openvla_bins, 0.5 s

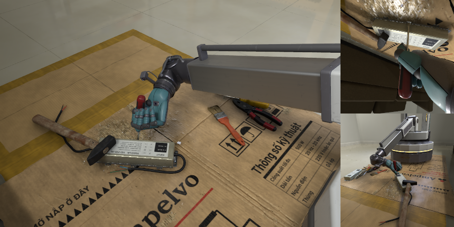R -107 20 697, -59 23 -77, 4 97 26, 0, tips 39 90 58, 19 32 74, 5 29 74, -8 26 68, -21 28 64. Camera 655, 0 -73 -68

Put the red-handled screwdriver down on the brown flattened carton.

127 132 127 136 126 124 0 127 129 127 127 128 130 128 128 128 128 128 128 128 128 128
